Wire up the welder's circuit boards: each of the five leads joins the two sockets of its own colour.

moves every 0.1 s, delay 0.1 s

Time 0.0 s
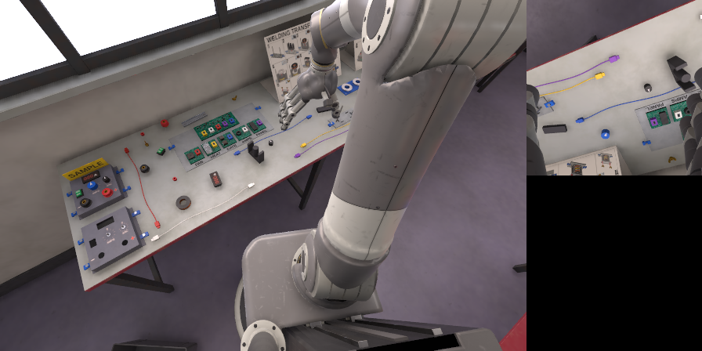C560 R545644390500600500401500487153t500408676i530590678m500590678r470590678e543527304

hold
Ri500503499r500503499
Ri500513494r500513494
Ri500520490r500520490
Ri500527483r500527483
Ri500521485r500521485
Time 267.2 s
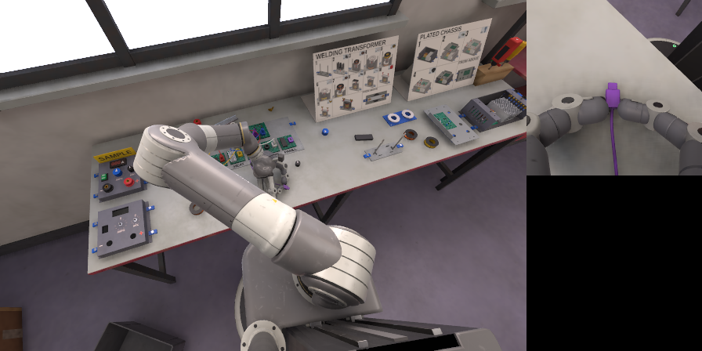C560 R527711358560571464456491410008t500482658i530620661m500513660r470625657e459596315

Rt500505498i500499501
Rm500492496r500493506
hold
Rt500506497i500499501m500490495r500493506
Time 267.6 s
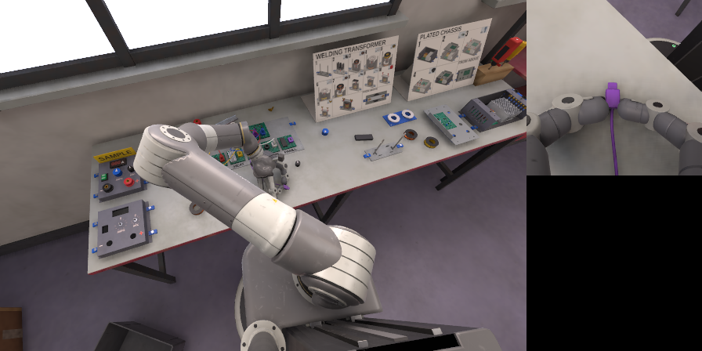C560 R527711358560571463456491411008t500482658i530619662m500513660r470623658e459596315

R500500500
R501492501t500507496i500498502m500488494r500493506
R502483502t500508496i500498502r500492506
R503474505501498505500i500497502m500487493r500494505
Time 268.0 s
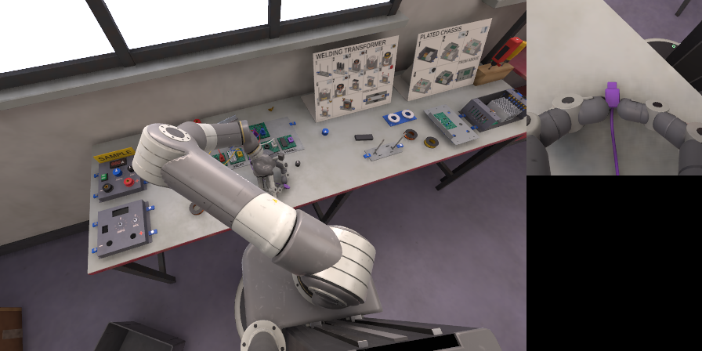C560 R527708359560571464456491410008t500482658i530617663m500513660r470617664e459593314

R504469508502496511500i500495504m500488494r500492506
R507471510502495514500t500507496i500495504m500490494r500492505e522452502
R507475512501495516500t500508496i500497502m500488493r500495504e528454507
R507478514501495517500t500509495i500497502m500487492r500495503
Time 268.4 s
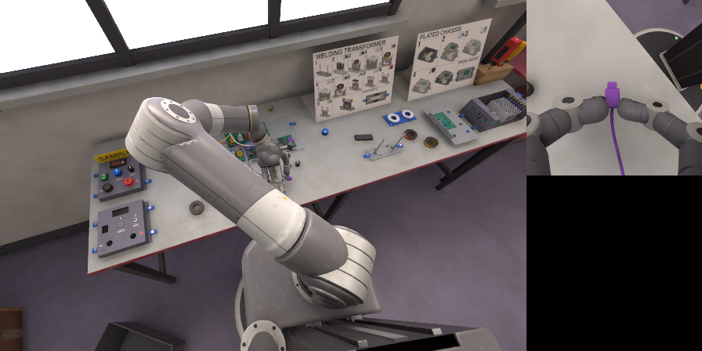C560 R529695363546583469465485407008t500482658i530610669m500513661r470608670e468574315

R507481515501494516500m500485491r500494503
R507484516501494516500t500511494i500497502m500484490r500496502
R507487516501495517500t500512493m500482489r500496502
R507488516501495517500r500495503
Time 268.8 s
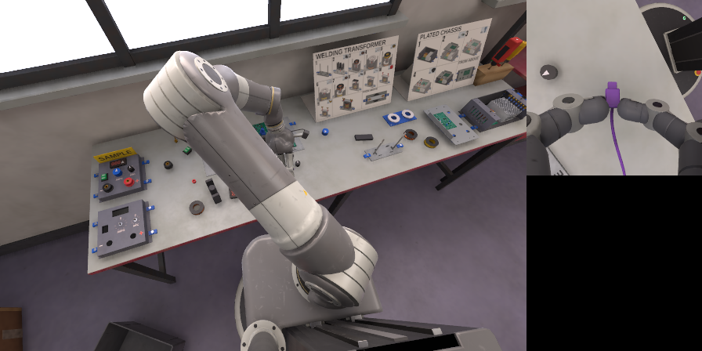C560 R532688370526593474478479405007t500483658i530607671m500513661r470603673e483559320

R507489517502495517500t500511493
R506491518502495517500r500496502
R506493518501495517500
R507494518501495517500t500510494m500484490
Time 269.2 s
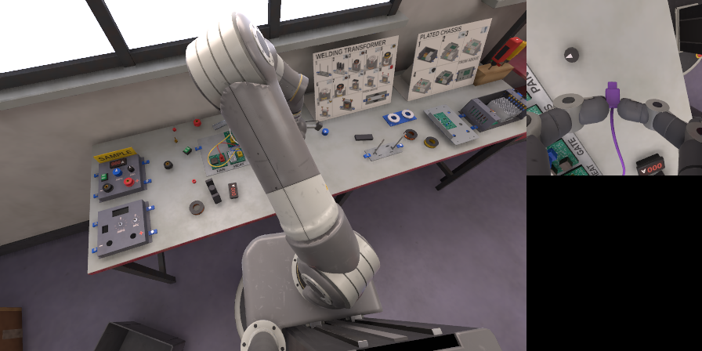C560 R534684378503597477492477403007t500483658i530607671m500513661r470598675e500552327

R507495518502495517500t500511493m500482489r500499500
R506495519502495517500t500510494m500484490r500499500
R506497519502495517500t500511493m500483489r500498500
R506498520502495517500t500510494m500484490r500498501
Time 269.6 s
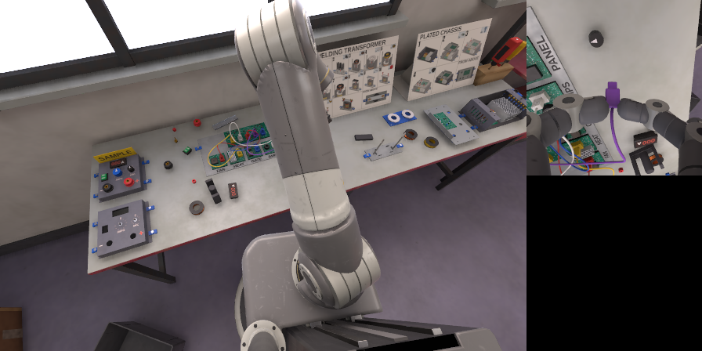C560 R536682387480596478506479402007t500483658i530607671m500513661r470596676e515552335

R506499520501495517500t500511493m500483489
R506500521501495517500
R505502522502495517500
R505503522502495517500
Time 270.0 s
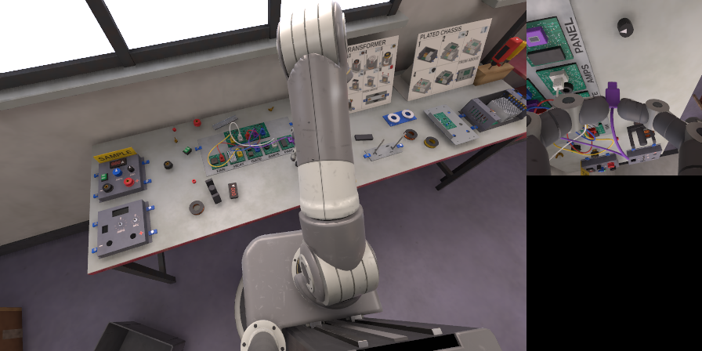C560 R538682396458588478519484403007t500483658i530607671m500513661r470595677e530558345

R505504523501495517500
R504507525501495517500
R503510526502495517500
R502516526502496516500
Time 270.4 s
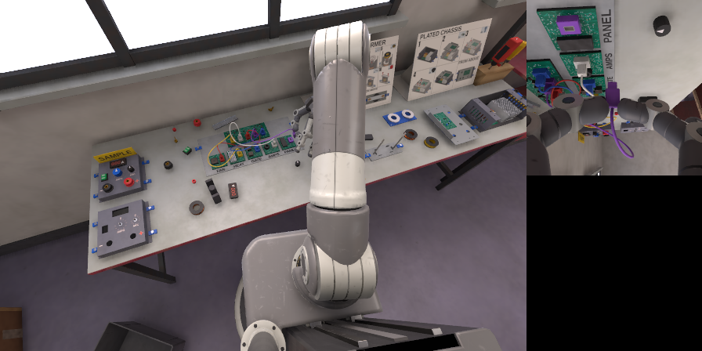C560 R539684407440575474531492405007t500483658i530607671m500513661r470595677e546572355

R500522526501497513500
R499526520501498507500
R498527512
R497522505
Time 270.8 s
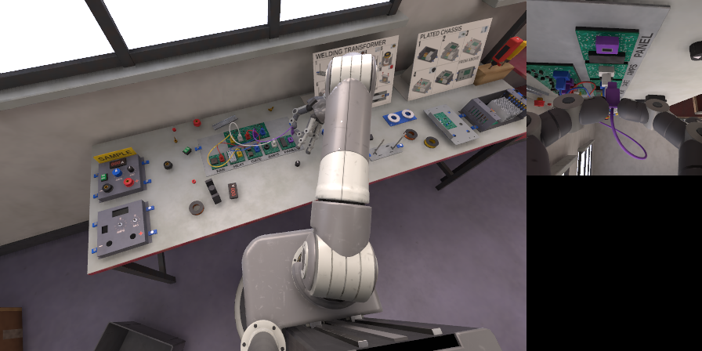C560 R539695416432568472535497406007t500483658i530607671m500513661r470595677e555591361

R499517502t500510494m500485491
R500509501t500509495i500499500m500486492r500499500
Rt500506497m500491495
Rt500505497i500498501
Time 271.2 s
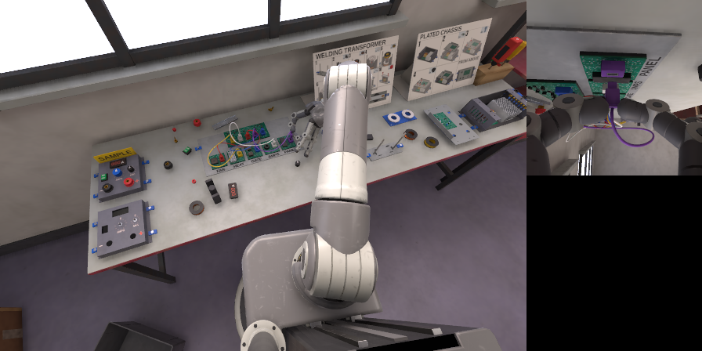C560 R539700417432568473535497406007t500483658i530605672m500513661r470593677e555594362

Ri500495502
Ri500495503m500492495r500501500
hold
R500500500t500506496i500496502m500490494r500502499
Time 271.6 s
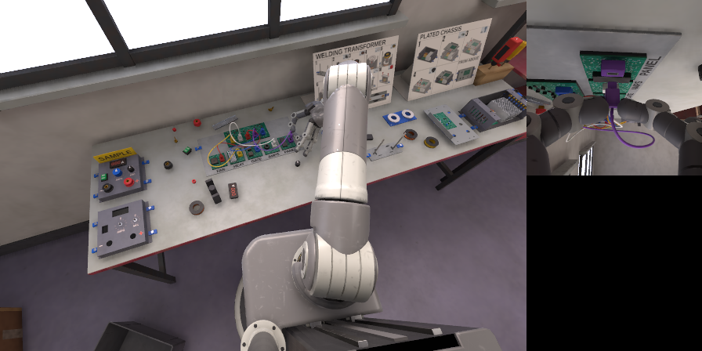C560 R539699417432568473534497406008t500483658i530601674m500513661r470594677e555594362

R500502501498499501500t500510494i500500499m500485491r500503498
R500505501497497501500t500512493i500500499m500481489r500502499
R501506501i500498501m500481488r500501500
R500504500499499500500t500513492i500496502r500499501
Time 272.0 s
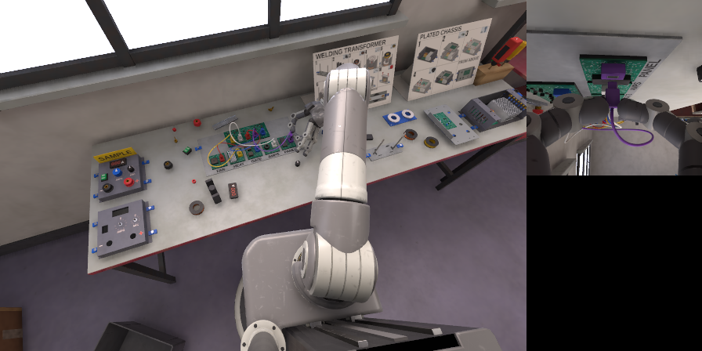C560 R539701417432567469537495407007t500483658i530599674m500513661r470597675e556598363

R500502499r500498501
R500502500
hold
hold
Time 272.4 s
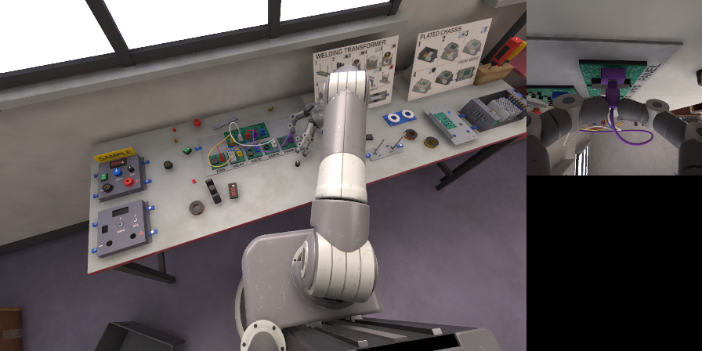C560 R539702417432567469537495407007t500483658i530596676m500513661r470595676e557599363

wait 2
R501501499
R500502499
R500503500
R500503500
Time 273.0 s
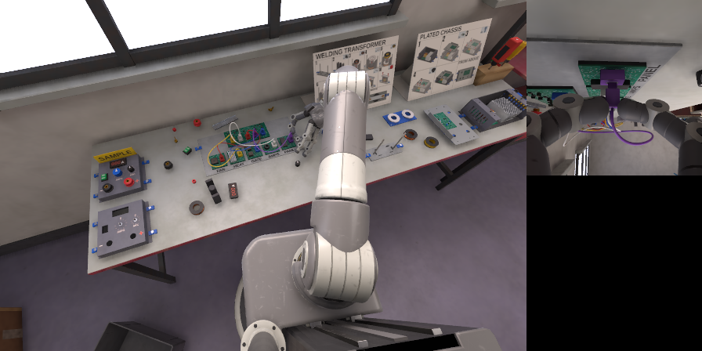C560 R539702417432567469537495407007t500483658i530596676m500513661r470595676e557600363

R499503500t500515491i500499500m500477485
Rt500518489m500473482
Rt500520487m500470479
Rt500522485m500467475
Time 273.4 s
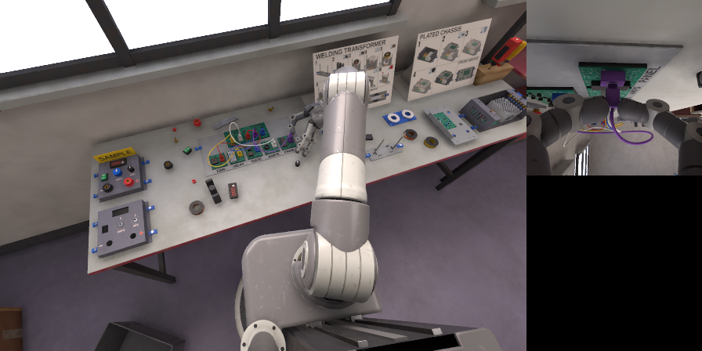C560 R539703417432567469537495407007t500483659i530595676m500513661r470595676e557600363

Rt500524483m500464472
Rt500525482m500463470
R499504499
R499505499
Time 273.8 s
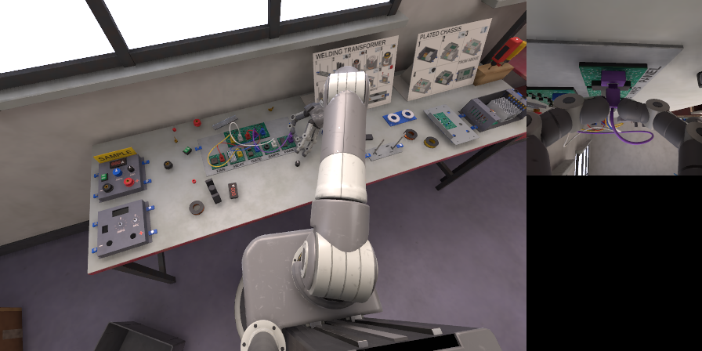C560 R539703417432567469537495407007t500483659i530595676m500513661r470595676e556600363

R499506499
R498506498
hold
hold
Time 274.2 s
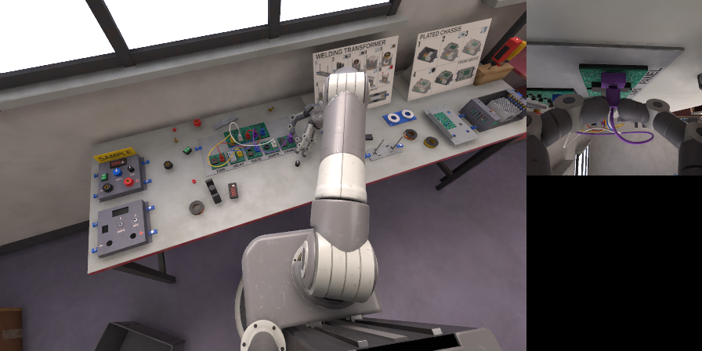C560 R539703417432567469537495407007t500483659i530595676m500513660r470595676e556600363

R498506498
R498508498
R498508498
R498506497
R497507497
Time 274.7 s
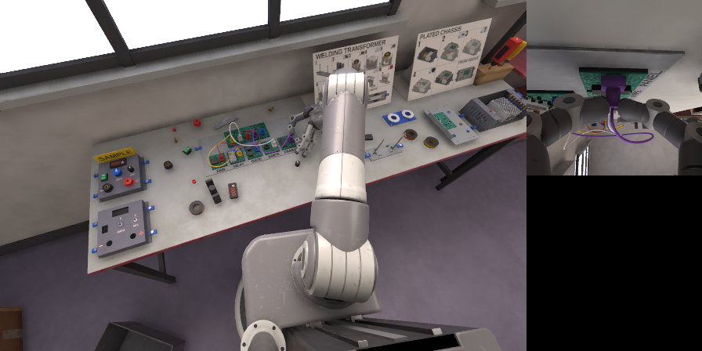C560 R539704417432567469537495407007t500483659i530595676m500513661r470595676e556601364

hold
hold
R499504499t500513492m500478487
R500501499t500501500m500499500
Rt500498500m500501500
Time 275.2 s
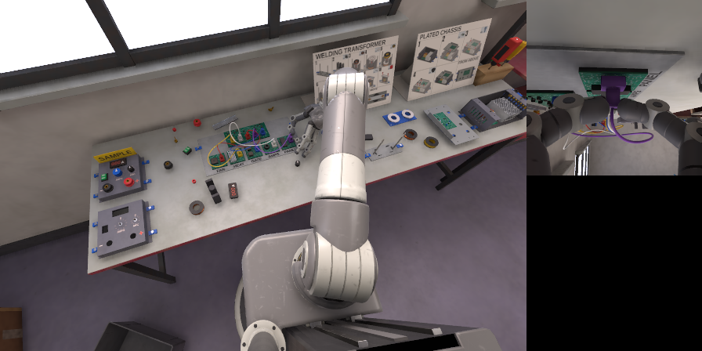C560 R539704417432567469537495407007t500483659i530595676m500513661r470595676e557601363

Rt500497500m500503500
R499500500t500495500m500504500
R500498501t500492500i500509496m500508500r500508496
R502495501t500485501i500519490m500515500r500517491
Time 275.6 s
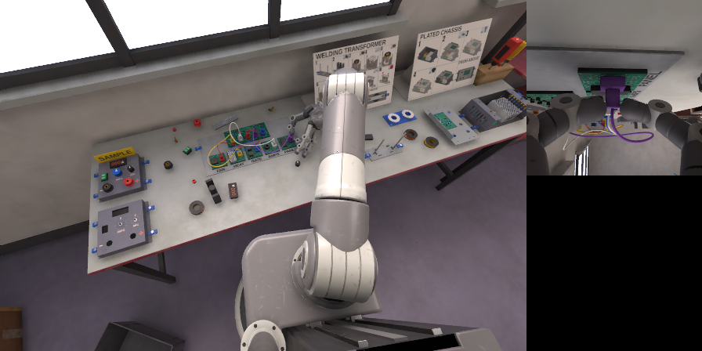C560 R539704417432567469537495407016t500478659i530597675m500518661r470597676e557601363

R504491501t500482503i500520488m500521505r500517490
R509486503t500481512i500516489m500521515r500516489
R514481504t500476516i500512491m500525516r500513490
R517472499t500477512i500509493m500522510r500511492
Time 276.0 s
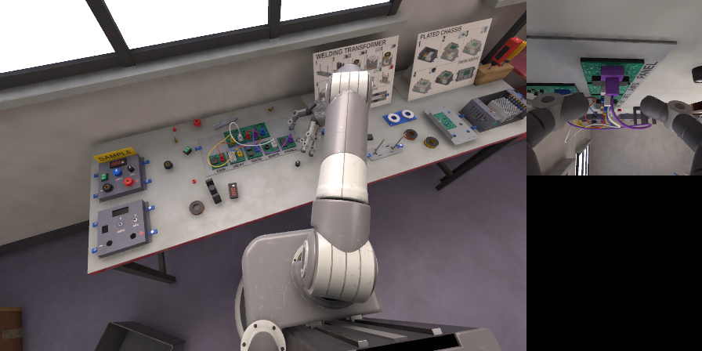C560 R543698418432567469537495407066t500456670i530619662m500545675r470618663e559598362

R516464492500500500500t500484506
R508460480501500498500i500502498r500503497
R497462469502499496500m500503500
R485468462503498495500t500499499i500501499r500503497
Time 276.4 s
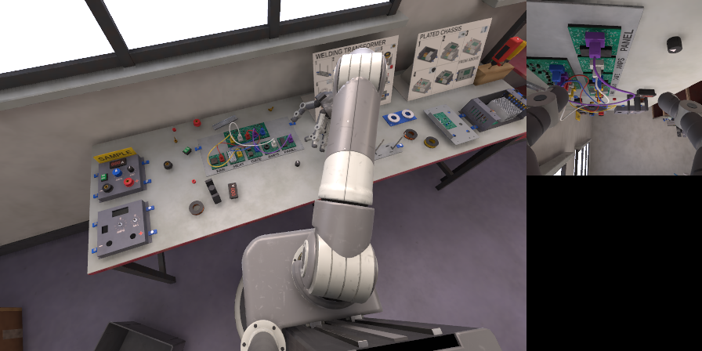C560 R546682410434569471537496407096t500439676i530624658m500559678r470621660e555578356

R476475460503497494500t500499500r500505496
R470482460503497493500
R465486461503497493500r500503497
R462490462503497493500
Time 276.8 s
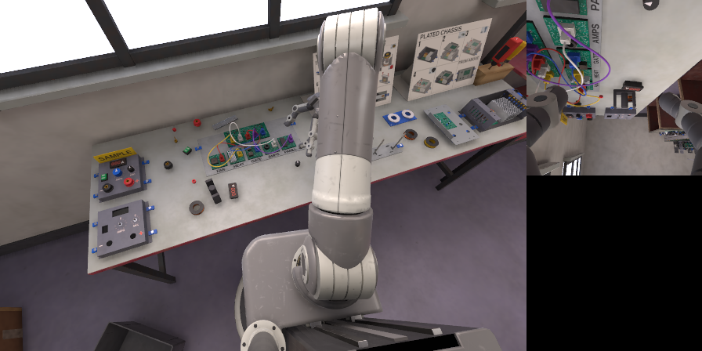C560 R534673393442577473539498408098t500438676i530625657m500559678r470625657e540556344

R461493464503498493500
R459496466503498492500
R457497468504497492500
R455499470504497493500
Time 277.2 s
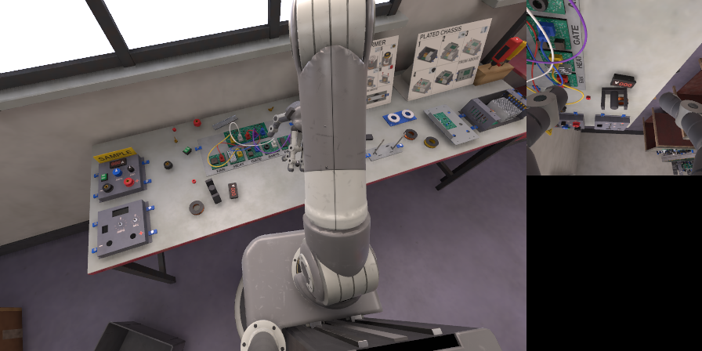C560 R516671377452585477542499409098t500438676i530625657m500559678r470625656e526542328

R455500472503498493500
R454501474503498493500
R453502475504498493500
R452503476504498494500
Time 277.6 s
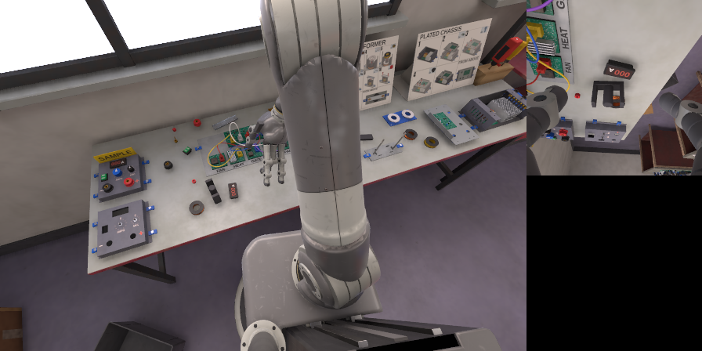C560 R496672365462590481544500410098t500438676i530625657m500559678r470625656e517535314

R452505477503498494500
R453508479502499495500
R453511481502499497500
R457515483501499498500
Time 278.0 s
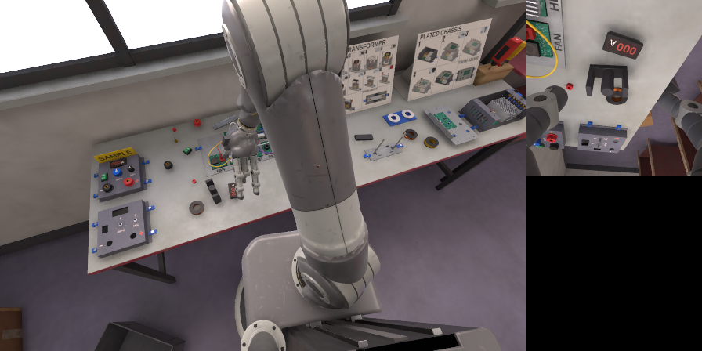C560 R474675356469594484546500411098t500438676i530625657m500559678r470625656e509534306

R462518486
R470520489
R479520492
R487518495
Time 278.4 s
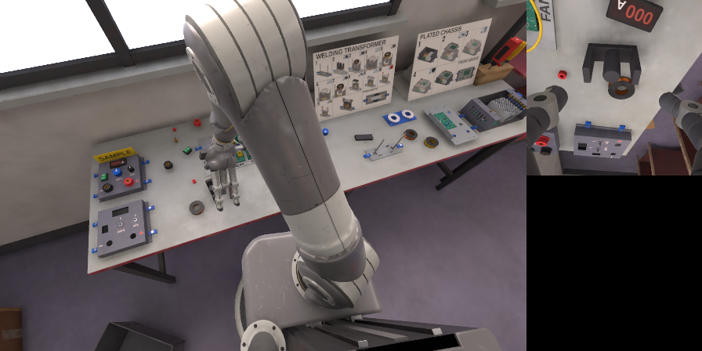C560 R461684350470594484546499411098t500438676i530625657m500559678r470625656e501539308

R493514498
R497507500
hold
hold
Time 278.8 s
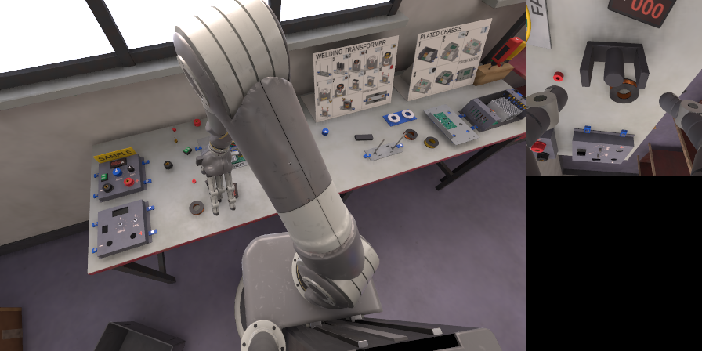C560 R458688350470594484546499411098t500438676i530625657m500559678r470625656e498541310

hold
hold
R501508500
R501517500
R500522500
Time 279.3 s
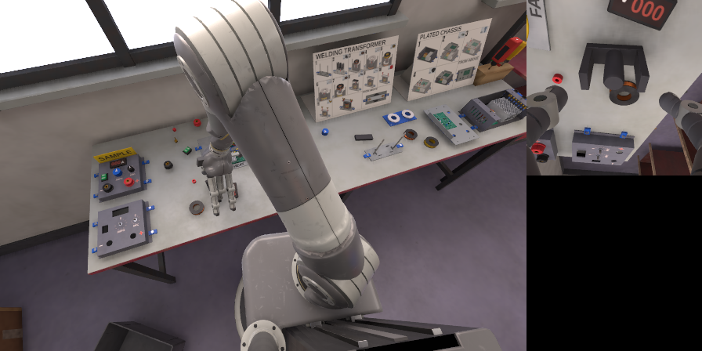C560 R458691350470594484546500411098t500438676i530625657m500559678r470625656e497543312

R500522500
R500517500
R500511500
R501506500
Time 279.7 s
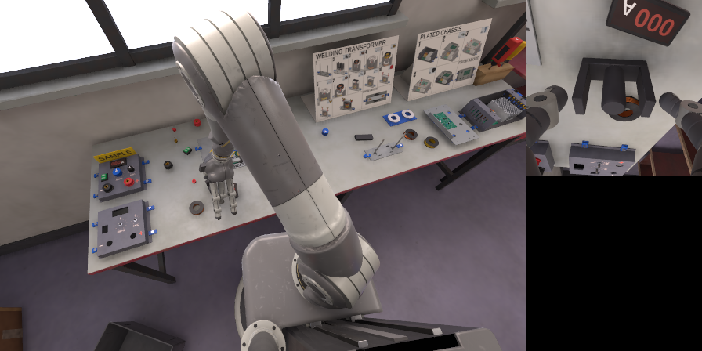C560 R458699350470594484546499411098t500438676i530625657m500559678r470625656e494547317

hold
R500500499
hold
hold
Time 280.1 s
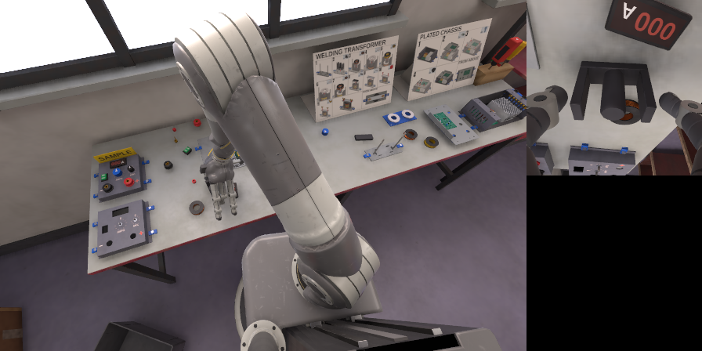C560 R458700350470594484546500411098t500438676i530625657m500559678r470625656e494548317

hold
Rt500509500m500491500
Rt500512500m500487500
Rt500511500m500488498
Rt500507500m500489492
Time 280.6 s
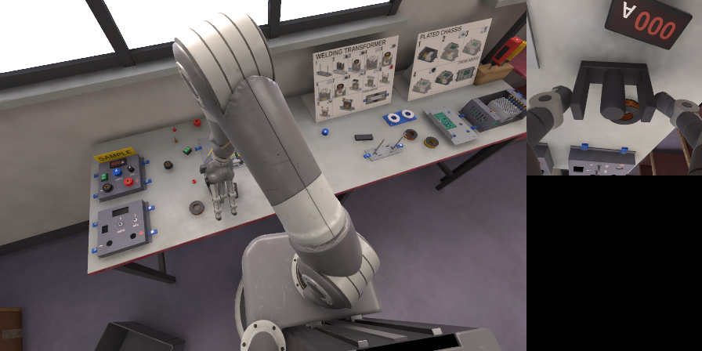C560 R458700350470594484546500411078t500447676i530625657m500548677r470625656e494548317

Rt500499500m500498501
Rt500507499i500497503m500488501r500496503
Rt500515498i500493506m500477500r500493506
Rt500521497i500493506m500469495r500493506
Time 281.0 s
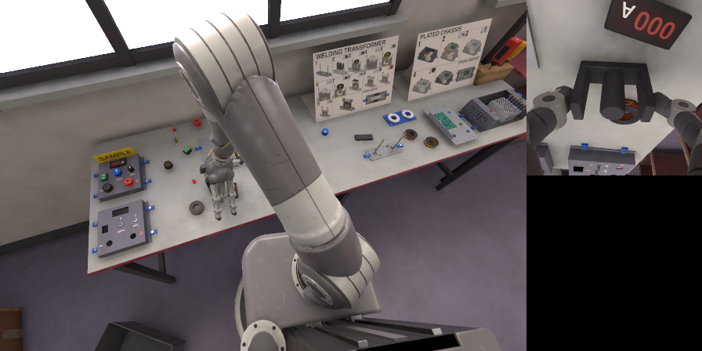C560 R458700350470594484546500411075t500448676i530622659m500546677r470622659e494548317

Ri500492506r500492506
R501500500501500500500t500522497i500492506m500470493r500492506
Ri500492506r500492506
R500500499i500492505r500492505
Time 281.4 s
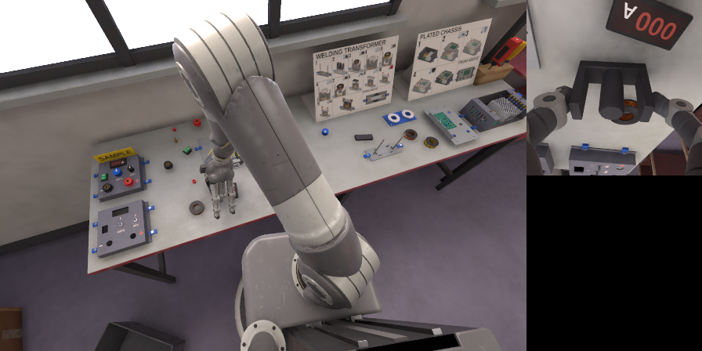C560 R459700350470594484546500411074t500448676i530612667m500545677r470612667e494548317

Ri500492505r500492505
Ri500492505r500492505
Ri500492504r500492505
Rr500492504
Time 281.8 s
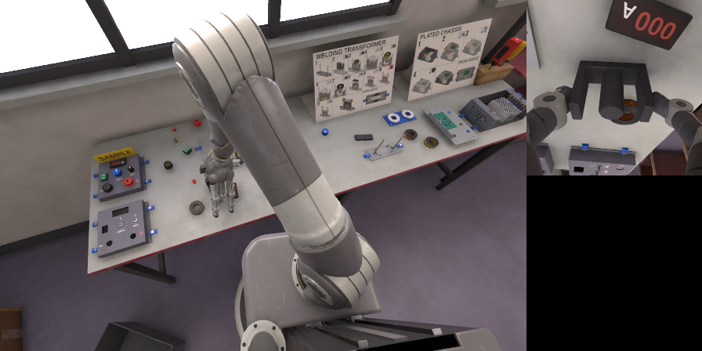C560 R458700350470594484546500411074t500448676i530602673m500545677r470602673e494548317

hold
R501495500i500495502
R501487500r500497501
R505476502
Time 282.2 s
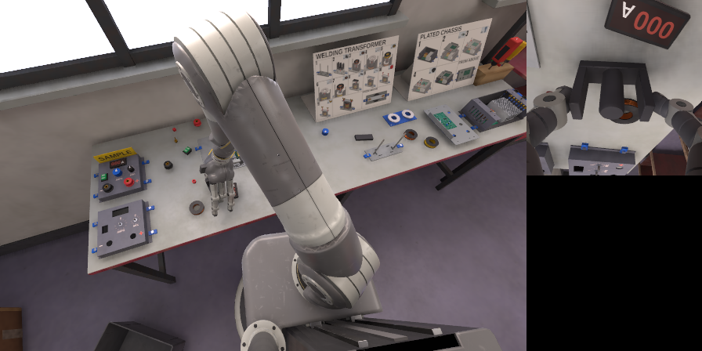C560 R459697350470594484546500411074t500448676i530596676m500545677r470596676e495546315

R513467504
R525467507
R537474510
R545483513
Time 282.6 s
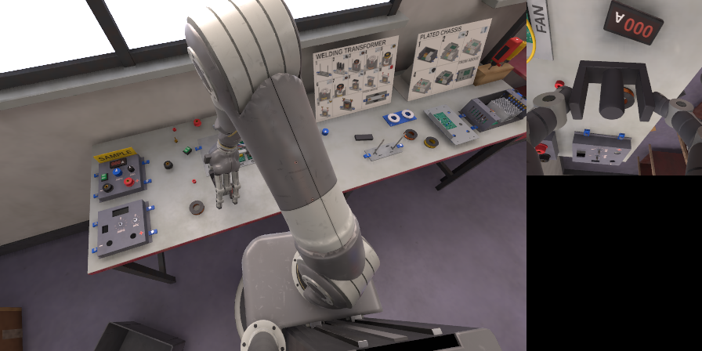C560 R469685353470594485546501411074t500448676i530595676m500545677r470595676e504538310

R548490513
R549495514
R549498513
R549499514
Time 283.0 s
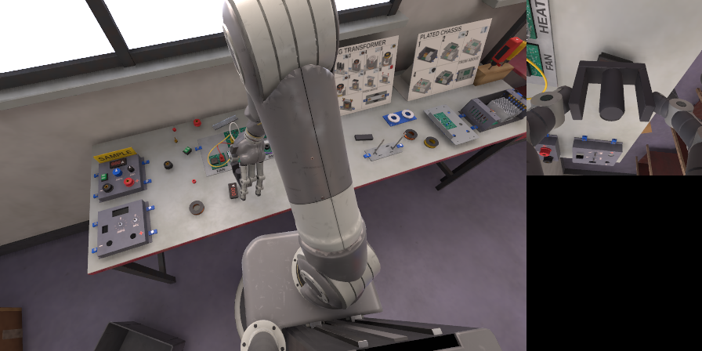C560 R491682359469594485546500411074t500448676i530595676m500545677r470595676e513536313

R549500514
R549503513
R549505513
R545510512
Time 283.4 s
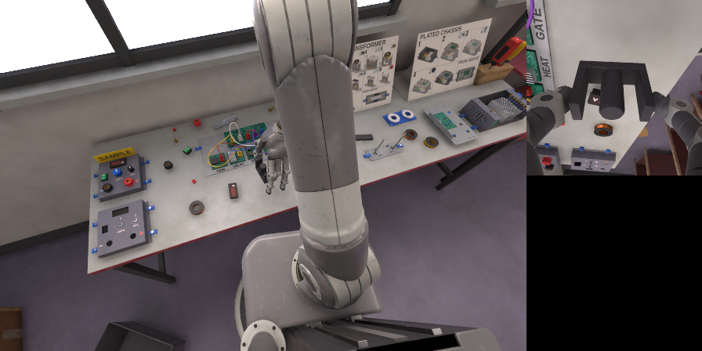C560 R513683365469594484546500411074t500448676i530595676m500545677r470595676e519538320

R539518511
R529524508
R517527505
R507524502
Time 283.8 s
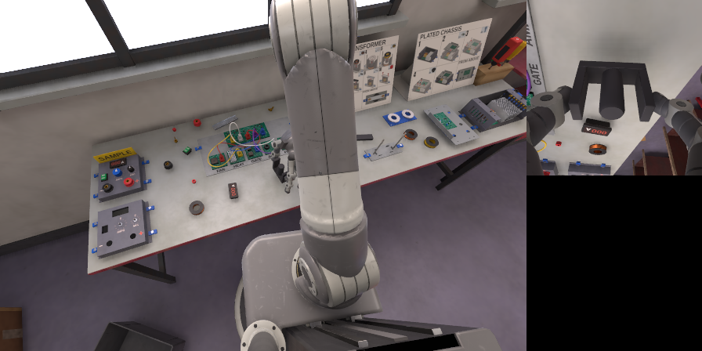C560 R526694368469594484547500411074t500448676i530595676m500545677r470595676e523546331

R502518500e496513513
R500511500
hold
hold
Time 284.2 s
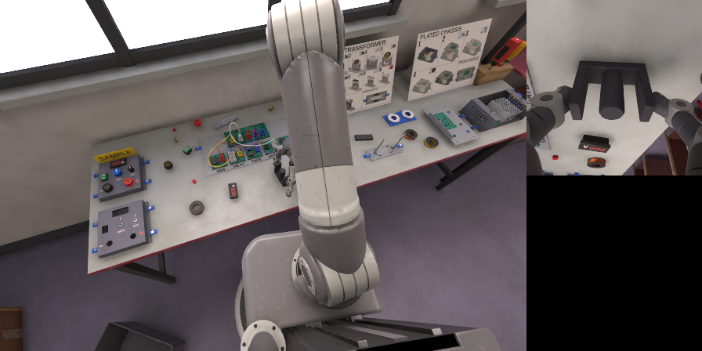C560 R526700369470594484546500411074t500448676i530595676m500545677r470595676e522550336

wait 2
R500500500t500511499m500485498
Rt500499500m500499500
Rt500499500m500501501
Rt500498500m500503501
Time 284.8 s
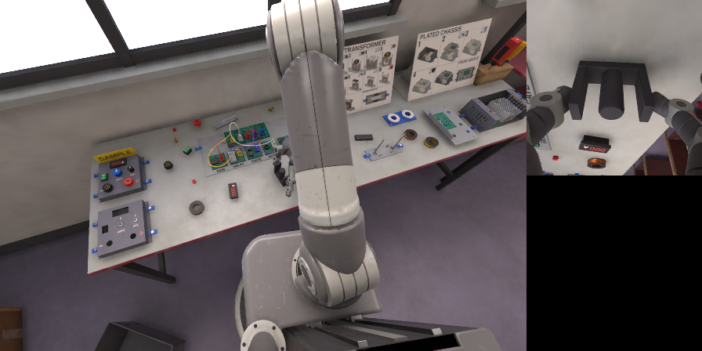C560 R526700369470594484546500411077t500446676i530595676m500545677r470595676e522550336

hold
hold
hold
hold
Rt500486501i500511494m500515500r500511494
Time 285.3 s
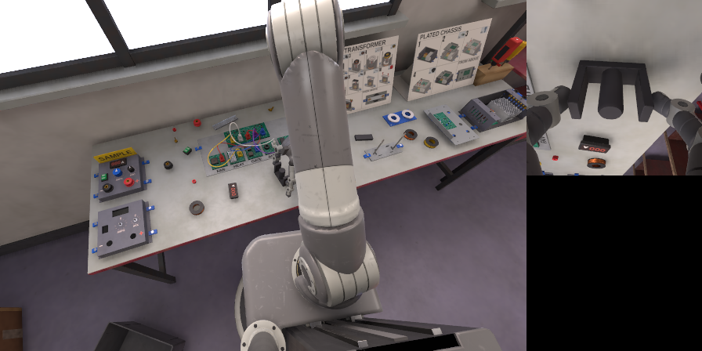C560 R526700369470594484546500411080t500444676i530595676m500548678r470595676e522550336

Rt500480500i500517491m500518500r500517491
Rt500484500i500517490m500515500r500517490
Rt500493499i500515490r500515490
Rt500500499i500513490r500513491
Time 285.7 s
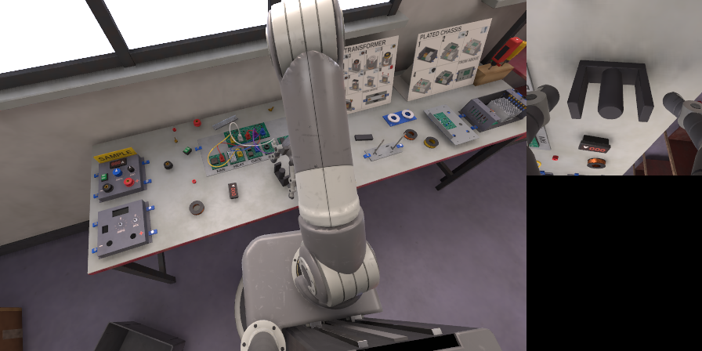C560 R526700369470594484546500411115t500427677i530614665m500565679r470613666e522550336

Rt500503499i500510492r500510493
Rt500504499i500506495r500506495
hold
Ri500502499r500502498
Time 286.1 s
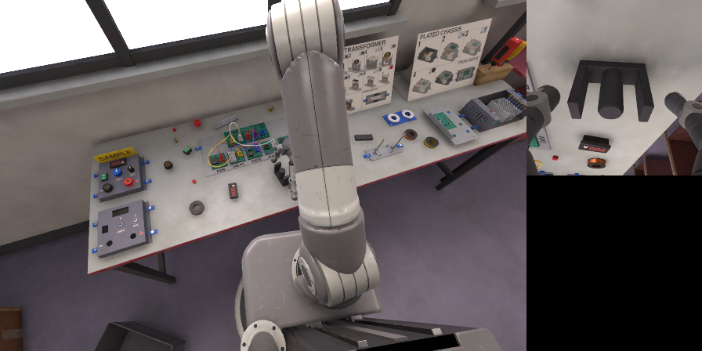C560 R526700369470594484546500411112t500431676i530624658m500566679r470622659e522550336

R500495500r500504497
R500486500
R501474500r500502498
R501463500
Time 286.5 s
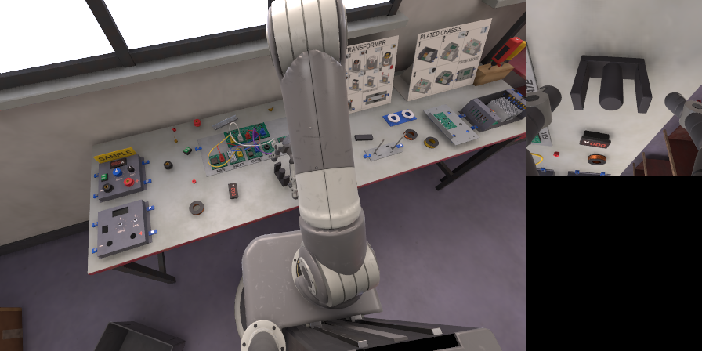C560 R526694369470594485546500411111t500431676i530625657m500566679r470625657e522546331

R505457501
R511453503
R523456507
R535464511
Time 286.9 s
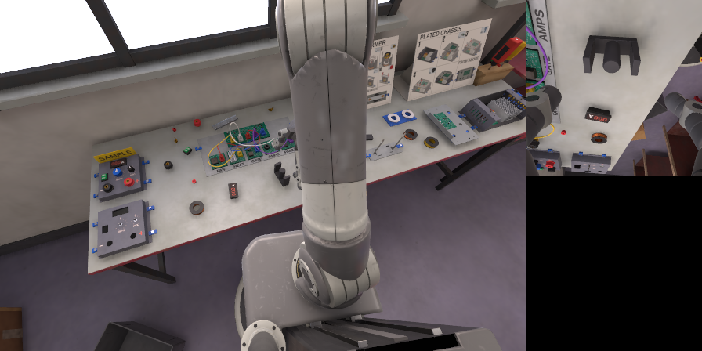C560 R532674370470594485546501411111t500431676i530625657m500566678r470625657e526536319

R544474514
R548483516
R550489516
R551493516
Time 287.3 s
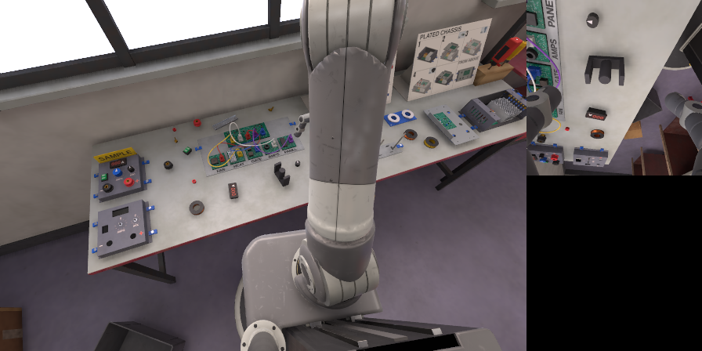C560 R552665377470594484546500411111t500431676i530625657m500566678r470625657e533537323

R550496516
R547498515
R541499514
R534499512
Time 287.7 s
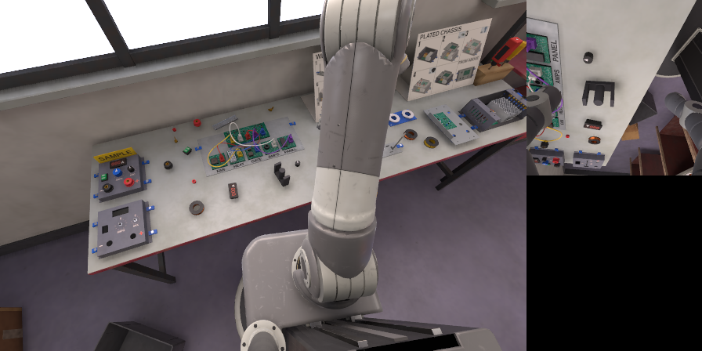C560 R573663384470594484546500411111t500431676i530625657m500566678r470625657e541543332

R526500509
R519500506
R511500503
R504500501
